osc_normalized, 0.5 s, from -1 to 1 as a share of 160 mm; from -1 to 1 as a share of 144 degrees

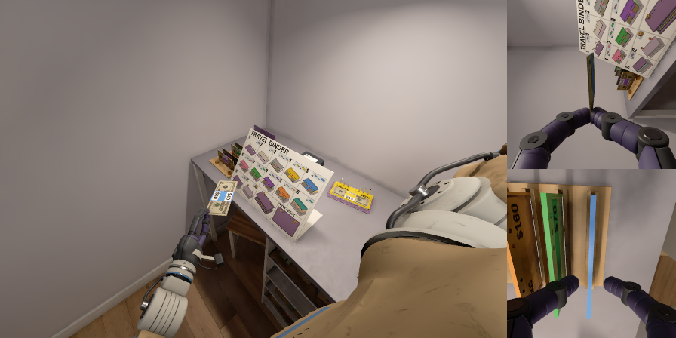R -47 -515 141, 14 0 -99, -2 100 0, 24, tips 0 -21 146, 0 20 147. L 424 -176 227, 66 -75 -3, -5 -1 -100, 0, tips 0 5 144, 0 -6 145. Base. Head -40 39. Camera 77 -59 670, 59 -50 -63, -65 -76 0

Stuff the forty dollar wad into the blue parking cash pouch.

[0.004, -0.010, -0.006, 0.000, 0.000, 0.000, 0.62, 0.000, 0.000, 0.000, 0.000, 0.000, 0.000, 0.000, 0.000, 0.000, 0.000, 0.000, 0.000, 1.00, 0.000, 0.000, 0.000, 0.000, 0.000, 0.000, 0.000, 0.000, 0.000, 0.000, 0.000]
